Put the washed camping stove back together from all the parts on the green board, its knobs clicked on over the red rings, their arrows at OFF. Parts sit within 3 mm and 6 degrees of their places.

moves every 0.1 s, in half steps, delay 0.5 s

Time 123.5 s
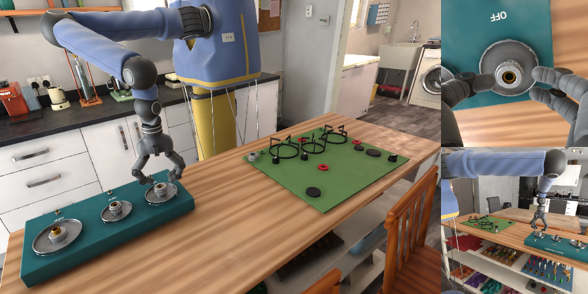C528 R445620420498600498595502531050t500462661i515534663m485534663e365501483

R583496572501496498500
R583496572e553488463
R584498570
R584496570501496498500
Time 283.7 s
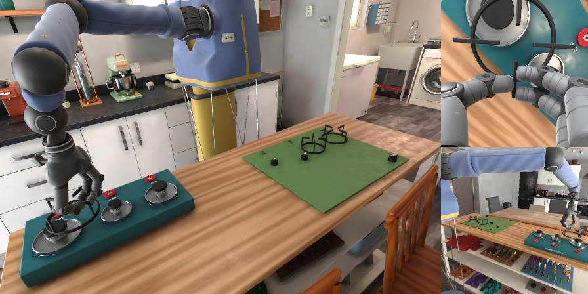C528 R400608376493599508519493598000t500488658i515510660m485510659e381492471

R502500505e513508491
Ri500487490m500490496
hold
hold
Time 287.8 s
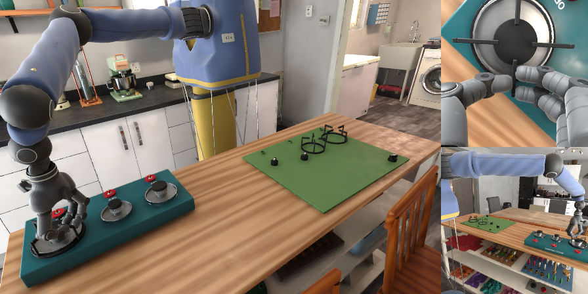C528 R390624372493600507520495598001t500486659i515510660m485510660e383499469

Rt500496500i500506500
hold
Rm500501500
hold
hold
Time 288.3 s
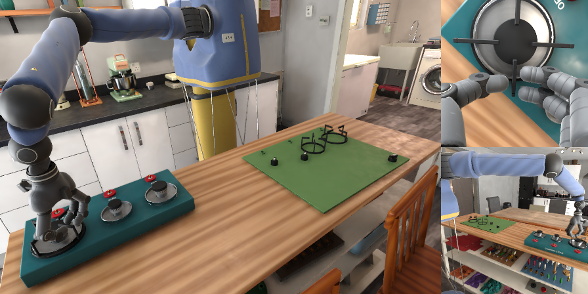C528 R390624372493600507520495598017t500479658i515518660m485518660e383499469

hold
R502490505
R502482505
R502474505499500497500
R502466505495500496500
R518466517494500495500
R548472535494500493500
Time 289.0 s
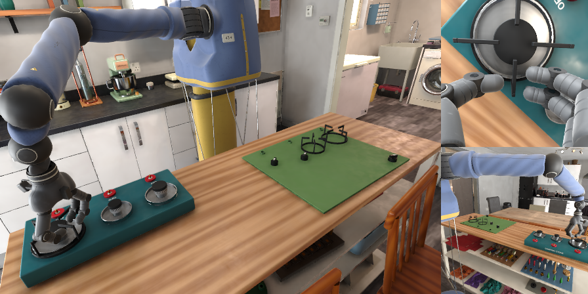C528 R390624372493600507520495598027t500474658i515524660m485524660e383499469

R575480548494500493500
R588488557494500493500e468500527
R594494559496500494500
R596496560
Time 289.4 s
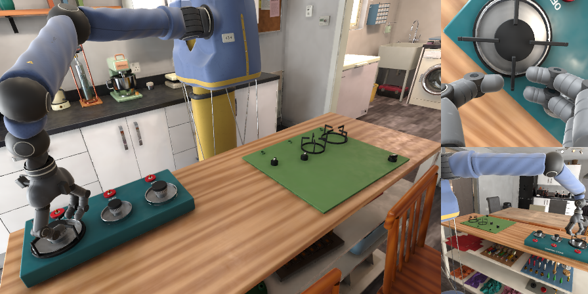C528 R390619372494600505520496598027t500474658i515524660m485524660e380498471

R596498560
R596498558
R596498560501502498500
R596498560e518490486
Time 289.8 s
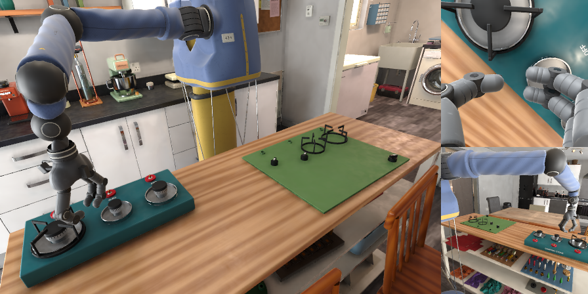C528 R404615380498600500520500598027t500474658i515524660m485524660e370498479

R596498560e522492481
R596494558e525494479
R594498559503500499500e529494476
R594498559e532492475
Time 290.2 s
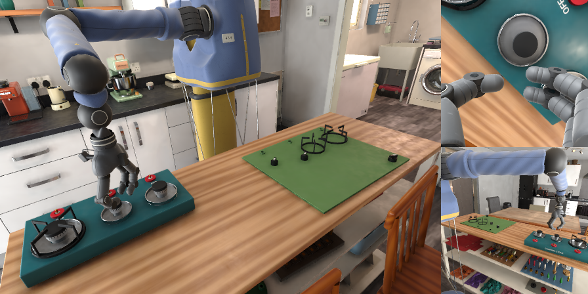C528 R424615392499600499520501598027t500474658i515524660m485524660e368499481

R594498559e538494471
R595496557e540492470
R595496557501502498500e546490468
R595498557e551494466
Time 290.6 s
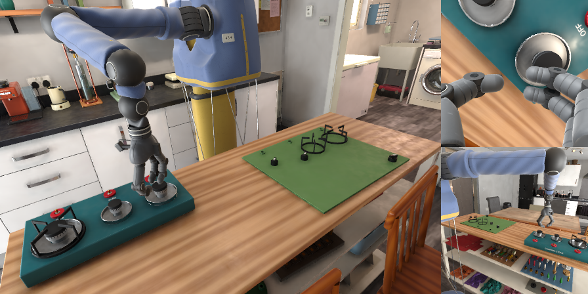C528 R444615405500600499521501598027t500474658i515524660m485524660e371497479

R594496559e553492467
R594496559
R595496557
R596496558
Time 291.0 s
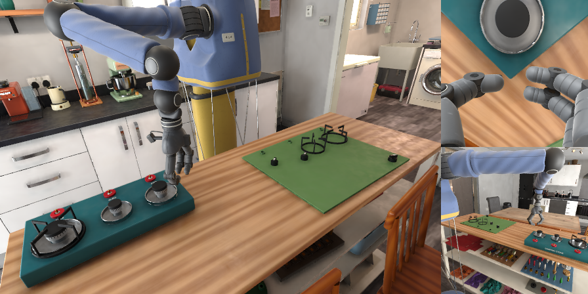C528 R464615417500600499521501598027t500474658i515524660m485524660e379495473

R596498560e574490464
R594496559
R595494557500502500500
R593496556
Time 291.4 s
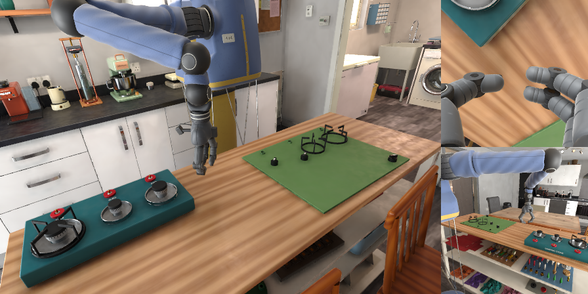C528 R484615429500600499522501598027t500474658i515524660m485524660e390492466

R594498559e587498470
R594498559e590496473
R595496557e592498477
R594498559e589502480
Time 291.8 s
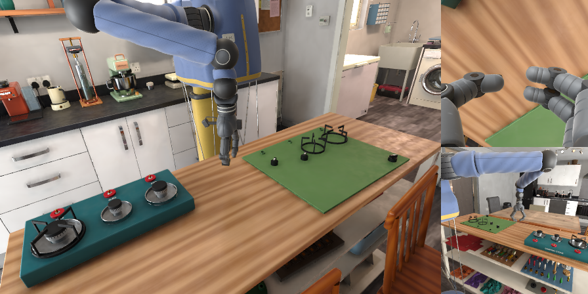C528 R505615441500600500522500598027t500474658i515524660m485524660e406490458

R594496559e592500483
R595496557e599504486
R595498557e595504489
R596498558501502498500e596506494
